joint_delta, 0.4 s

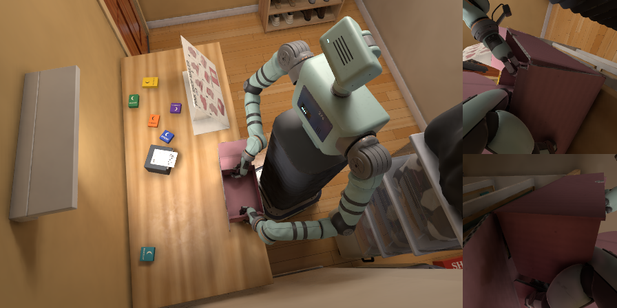R joints 19 27 -63 108 3 -67 15, 377 -45 27, 63 -31 -71, 37 93 -7, 0, tips 10 30 104, 17 39 104, 2 40 104. L joints 12 30 -18 95 90 -77 -76, 426 172 40, 48 -12 -87, 22 97 -1, 18, tips 13 -28 103, 19 -59 105, 4 -58 105. Torso joints 390. Base. Camera 539 344 1300, -14 -35 -93, -90 43 -2

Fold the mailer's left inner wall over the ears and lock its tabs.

R497498492483470517505500t507531484i498481489m502493496 L503502503496504499499483t502484494i498520493m500510496 B500500500
